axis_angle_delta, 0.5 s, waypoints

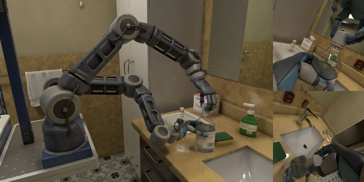R 776 -233 210, 0 0 -100, 6 -100 0, 32, tips 13 15 105, 18 60 106, 3 60 105, -10 54 102. L 772 -227 99, 83 -53 -18, -54 -84 -8, 65, tips 12 4 105, 18 -74 106, 3 -73 106, -10 -72 102. Camera 208 -820 519, 37 88 -29, 92 -39 -3

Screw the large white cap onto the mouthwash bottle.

right position: -0.1 0.1 -0.2; rotation: 0.87 0.47 -0.16 0.2; gripper: 5.2; thumb: 0.0 -0.8 0.0; index: -0.1 1.2 0.0; middle: 0.0 1.0 0.1; ring: 0.0 1.7 0.0
left position: 0.0 0.0 0.0; gripper: 5.0; thumb: -0.1 -1.8 0.2; index: -0.1 1.5 -0.1; middle: 0.0 0.7 -0.1; ring: 0.1 0.3 0.0
